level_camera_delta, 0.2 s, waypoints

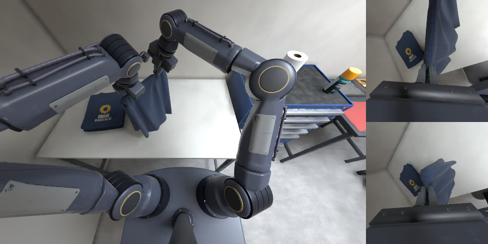R -120 349 498, -42 87 24, 73 49 -49, 7. L -213 350 361, -32 87 38, 73 48 -49, 7. Base. Head 0 57. Camera 1588, 0 84 54, 100 0 0

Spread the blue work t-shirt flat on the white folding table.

R521496499501514502497 L505496511501513503498 B500500500
